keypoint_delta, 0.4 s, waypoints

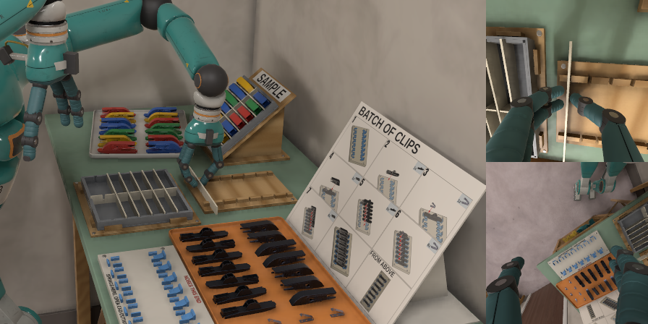R -274 432 1076, 0 100 0, 22 0 98, 126, tips 0 -75 146, 12 74 147, -12 74 147. L -64 715 1544, -9 100 -3, 94 10 33, 8, tips 0 13 145, 12 -12 147, -12 -12 146. Base. Camera 1545, 2 40 92, 100 -5 0

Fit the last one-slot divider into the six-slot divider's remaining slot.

Ri500500500 L500500500493498497508500503t500494500i500507500m500506501 B500500500
